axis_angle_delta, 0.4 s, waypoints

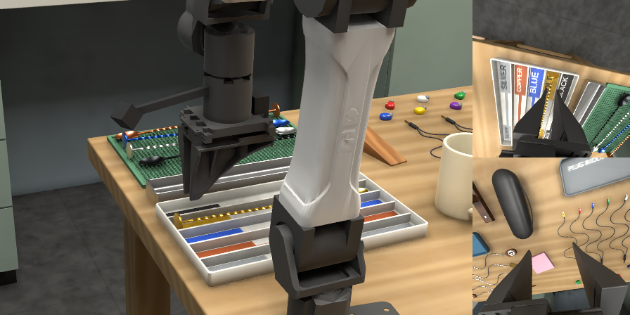R 398 -297 118, 0 -4 -100, -5 100 -4, 75. L 289 374 62, 1 0 -100, 99 14 1, 16. Camera -536 584 500, 86 -28 -42, -29 -96 3

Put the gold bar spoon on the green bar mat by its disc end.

left position: 0.0 0.4 -4.4; rotation: -0.13 0.98 0.15 0.5
